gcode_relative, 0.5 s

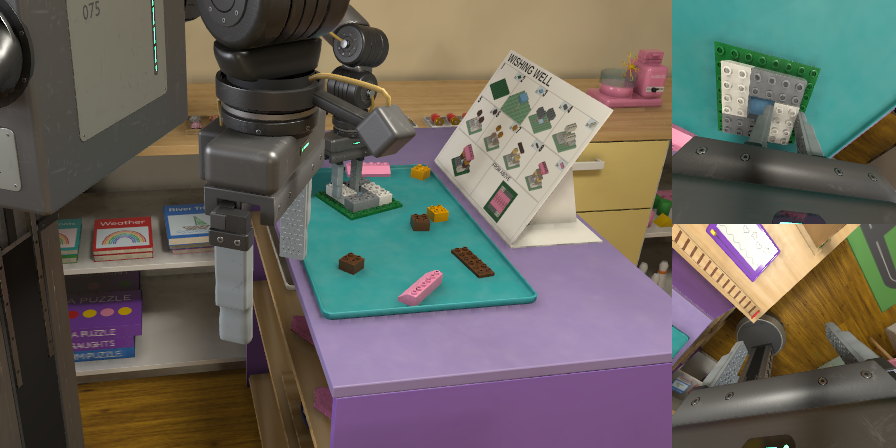R 451 -368 1150, 0 0 -100, 0 -100 0, 110. L 293 538 818, 0 0 -100, -64 -77 0, 30. Base. Camera 610 -820 1437, -21 87 -45, 96 26 5

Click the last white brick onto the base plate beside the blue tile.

T2 G91 G1 X-0.3 Y0.0 Z-14.0 A-1.0 B-1.3 C-0.1 S20.5
